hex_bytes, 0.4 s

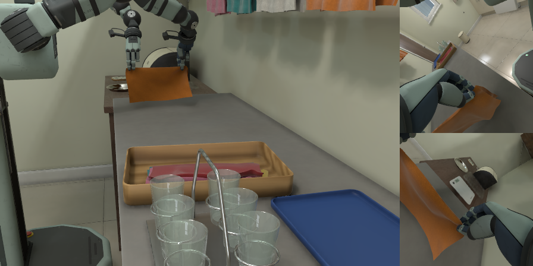R -69 188 1480, 0 100 0, -18 0 98, 0, tips 14 34 104, 19 51 104, 6 42 106, -8 36 47. L -260 184 1449, 0 100 0, -18 0 98, 0, tips 14 -36 102, 20 -46 105, 5 -44 104, -8 -36 47. Base. Camera 342, 0 29 96, 100 0 0

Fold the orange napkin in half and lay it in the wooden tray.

800804801800800800FFF800800800800800800800800800800800800800804801800800800FFF80080080080080080080080080080080080079A2E87F8
